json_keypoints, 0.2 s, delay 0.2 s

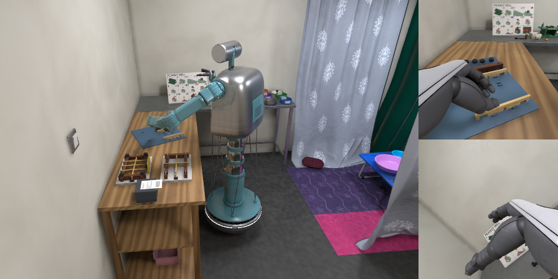R 499 -326 402, 97 23 7, 22 -97 11, 96, tips 15 -12 123, 21 106 124, 4 106 125. L 475 193 95, -33 -56 -76, -86 51 0, 13, tips 15 -33 125, 21 -61 126, 4 -61 126. Base. Camera -785 1673 1020, 46 -76 -47, -86 -51 -1
{"right": {"points": [382.8, -353.3, 394.2, 486.7, -269.8, 395.8, 512.1, -382.3, 408.8], "thumb": [15.0, -12.0, 123.1], "index": [21.2, 105.6, 124.3], "middle": [4.0, 106.3, 125.3]}, "left": {"points": [514.0, 259.8, 186.6, 460.5, 201.4, 95.1, 488.7, 184.7, 95.1], "thumb": [15.3, -33.1, 124.7], "index": [21.0, -61.1, 125.6], "middle": [4.2, -60.7, 125.5]}, "base": [0.0, 0.0, 0.000]}

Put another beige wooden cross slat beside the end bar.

{"right": {"points": [382.7, -353.2, 394.3, 486.6, -269.6, 395.9, 512.0, -382.1, 409.0]}, "left": {"points": [514.0, 253.7, 183.4, 461.2, 195.4, 91.3, 489.9, 178.7, 91.4], "thumb": [15.4, -32.8, 124.8], "index": [21.6, -61.2, 124.9], "middle": [4.2, -60.8, 125.6]}, "base": [0.1, -0.2, 0.000]}
